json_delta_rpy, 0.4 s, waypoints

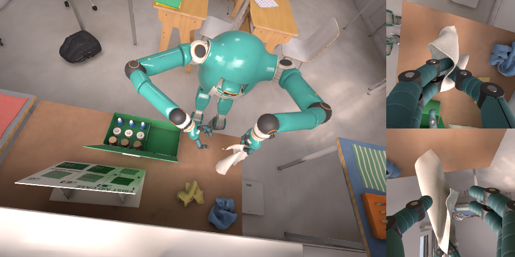R 480 -103 215, 6 73 -68, -100 10 2, 48, tips 0 -33 145, 12 32 146, -12 32 147. L 521 59 300, 1 11 -99, 98 19 3, 0, tips 0 4 146, 12 -5 148, -12 -3 147. Base. Camera 840 -290 1028, -45 12 -89, -11 98 18

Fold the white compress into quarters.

{"right": {"position": {"x": 2.3, "y": 15.1, "z": 1.4}, "rotation": {"roll": 1.9, "pitch": -0.9, "yaw": 5.2}, "thumb": {"thumb_x": 0.0, "thumb_y": -0.1, "thumb_z": 0.0}, "index": {"index_x": 0.0, "index_y": -0.3, "index_z": -0.1}, "middle": {"middle_x": 0.0, "middle_y": -0.4, "middle_z": -0.1}}, "left": {"position": {"x": 0.7, "y": 3.7, "z": 0.4}, "rotation": {"roll": 0.1, "pitch": 0.1, "yaw": 8.7}, "thumb": {"thumb_x": 0.0, "thumb_y": -19.1, "thumb_z": -10.5}, "index": {"index_x": 0.0, "index_y": 18.4, "index_z": -9.0}, "middle": {"middle_x": 0.0, "middle_y": 14.0, "middle_z": -7.2}}, "base": {"forward": 0.0, "left": -0.1, "turn_left": 0.0}}
